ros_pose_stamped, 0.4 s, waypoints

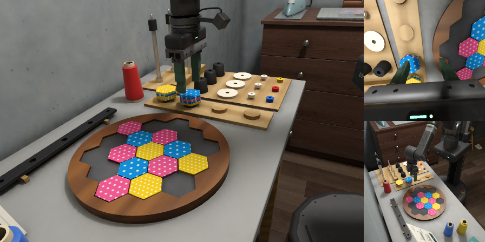R 614 24 97, 0 1 -100, 40 92 1, 64. Camera 556 608 334, 12 -85 -51, -99 -10 -7
pose: {position: {x: 0.6141, y: 0.0241, z: 0.0967}, orientation: {x: -0.205, y: -0.979, z: -0.003, w: 0.001}}
gripper: {position: 0.0641}

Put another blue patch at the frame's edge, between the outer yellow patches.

pose: {position: {x: 0.6194, y: -0.0259, z: 0.0709}, orientation: {x: -0.205, y: -0.979, z: -0.001, w: 0.000}}
